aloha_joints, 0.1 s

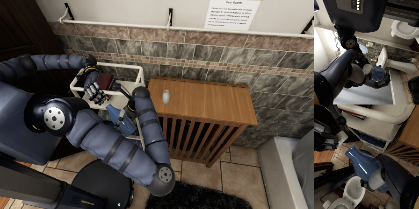R joints -47 60 39 138 97 -91 38, 195 -276 121, -69 46 -56, 69 19 -70, 33, tips 15 20 122, 21 69 123, 4 67 123, -12 75 120, -28 91 109. L joints 72 2 -86 87 -32 67 59, 266 -200 212, -40 -68 -62, 87 -7 -49, 27, tips 15 -25 124, 21 -67 126, 4 -67 125, -13 -62 122, -28 -64 109. Torso joints 830. Camera -136 -538 766, 60 12 -79, 17 -99 -2
[1.256, 0.043, -1.495, 1.520, -0.551, 1.170, 1.023, 0.28, 0.015, -0.025, 0.124, 0.021, -0.067, 0.126, 0.004, -0.067, 0.125, -0.013, -0.062, 0.122, -0.028, -0.064, 0.109, -0.823, 1.047, 0.679, 2.411, 1.696, -1.583, 0.668, 0.34, 0.015, 0.020, 0.122, 0.021, 0.069, 0.123, 0.004, 0.067, 0.123, -0.012, 0.075, 0.120, -0.028, 0.091, 0.109, 0.830]

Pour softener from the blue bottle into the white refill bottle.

[1.255, 0.044, -1.495, 1.522, -0.552, 1.168, 1.023, 0.13, 0.016, -0.044, 0.119, 0.020, -0.054, 0.122, 0.004, -0.062, 0.123, -0.013, -0.062, 0.122, -0.028, -0.063, 0.109, -0.837, 0.993, 0.801, 2.434, 1.696, -1.635, 0.685, 0.18, 0.020, 0.062, 0.108, 0.020, 0.048, 0.118, 0.004, 0.057, 0.119, -0.012, 0.067, 0.118, -0.028, 0.091, 0.108, 0.831]
